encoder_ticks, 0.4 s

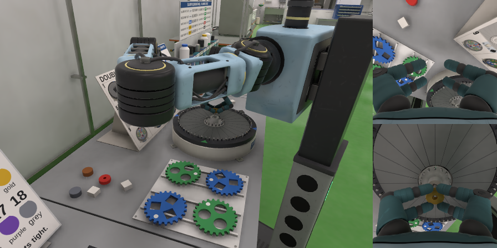R joints 75 15 -88 122 -103 96 62, 279 18 103, 0 0 -100, -72 -69 0, 4, tips 19 -10 108, 19 10 108, -19 11 108, -19 -10 108. L joints 105 88 -103 135 -89 91 10, 341 310 154, 1 0 -100, 81 -59 1, 28, tips 19 22 109, 19 -22 109, -19 -22 109, -19 22 109. Torso joints 682. Base. Camera -170 751 503, 55 -69 -47, -77 -64 3
2905,2222,1051,3442,875,3145,2755,4,19,-10,108,19,10,108,-19,11,108,-19,-10,108,3240,3053,881,3580,1041,3082,2163,28,19,22,109,19,-22,109,-19,-22,109,-19,22,109,682,0,0,2048

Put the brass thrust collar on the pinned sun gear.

2904,2228,1050,3446,873,3144,2754,0,19,-5,105,19,3,103,-19,4,103,-19,-3,102,3240,3052,881,3579,1041,3082,2163,28,19,22,109,19,-22,109,-19,-22,109,-19,22,109,682,0,0,2048
